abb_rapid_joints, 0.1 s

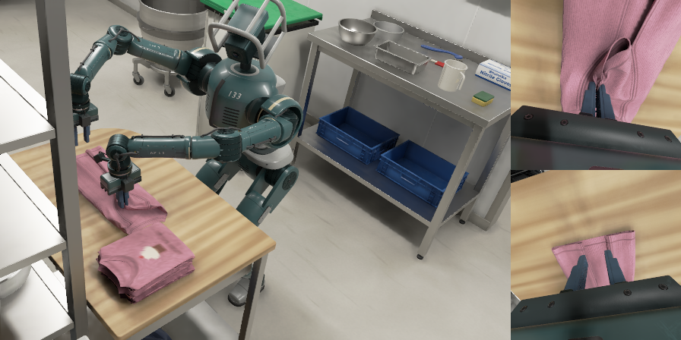R joints 114 33 -117 78 112 -81 -52, 547 -209 875, 1 1 -100, -100 -1 -1, 30. L joints 101 14 -107 57 110 -86 -49, 578 105 836, -6 -1 -100, -100 -2 6, 4. Torso joints 245. Base. Camera 1223 1178 1892, -61 -54 -58, -73 67 14
T_ROB_R: MoveAbsJ [113.8,32.7,-117.4,77.9,112.5,-80.7,-52.2], vmax, fine, tool0;
T_ROB_R: g_MoveTo 30.2;
T_ROB_L: MoveAbsJ [100.8,14.0,-107.4,56.8,109.5,-86.2,-48.9], vmax, fine, tool0;
T_ROB_L: g_MoveTo 3.8;
Set_torso [245.4];
Set_base [0.0,0.0,0.0];

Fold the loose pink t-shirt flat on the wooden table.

T_ROB_L: MoveAbsJ [99.3,11.1,-106.8,48.9,110.3,-88.8,-53.4], vmax, fine, tool0;
T_ROB_L: g_MoveTo 2.8;
Set_base [-0.1,0.0,0.0];
